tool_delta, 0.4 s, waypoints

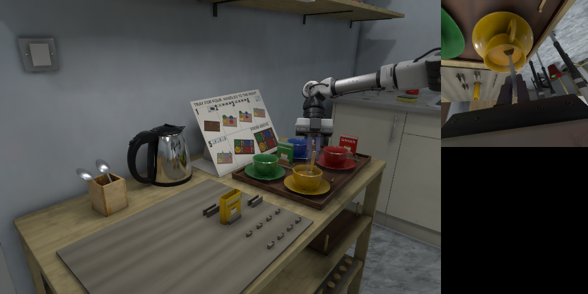R 288 332 830, -12 82 -57, 98 0 -20, 10. Base. Camera 461, 0 34 94, 100 1 0

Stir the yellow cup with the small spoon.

R482479514500500500490 B500500500
